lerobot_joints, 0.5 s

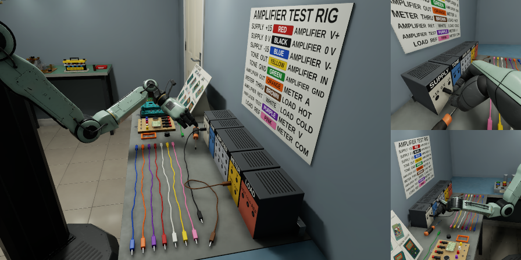R joints -75 25 88 -54 -90 113, 433 563 109, 46 48 -75, 78 -62 9, 7, tips 20 38 149, 21 75 150, 8 52 90, -13 48 80. Torso joints 571. Base. Camera 944 -334 576, -44 78 -44, 87 49 1
{"j1.pos": -74.5, "j2.pos": 25.4, "j3.pos": 88.3, "j4.pos": -53.6, "j5.pos": -90.4, "j6.pos": 113.0, "grip.pos": 6, "thumb_x.pos": 19.7, "thumb_y.pos": 37.5, "thumb_z.pos": 148.6, "index_x.pos": 20.8, "index_y.pos": 74.7, "index_z.pos": 150.2, "middle_x.pos": 7.8, "middle_y.pos": 52.4, "middle_z.pos": 89.6, "ring_x.pos": -13.3, "ring_y.pos": 48.5, "ring_z.pos": 79.9, "t1.pos": 571.4, "forward.pos": 0.0, "left.pos": 0.0, "turn_left.pos": 0.0}

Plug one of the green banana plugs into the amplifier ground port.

{"j1.pos": -74.4, "j2.pos": 26.9, "j3.pos": 90.5, "j4.pos": -49.2, "j5.pos": -92.1, "j6.pos": 89.8, "grip.pos": 6, "thumb_x.pos": 19.6, "thumb_y.pos": 37.7, "thumb_z.pos": 148.6, "index_x.pos": 21.0, "index_y.pos": 74.2, "index_z.pos": 149.8, "middle_x.pos": 7.8, "middle_y.pos": 52.3, "middle_z.pos": 89.0, "ring_x.pos": -13.3, "ring_y.pos": 48.5, "ring_z.pos": 79.7, "t1.pos": 571.4, "forward.pos": 0.2, "left.pos": 0.0, "turn_left.pos": 0.0}
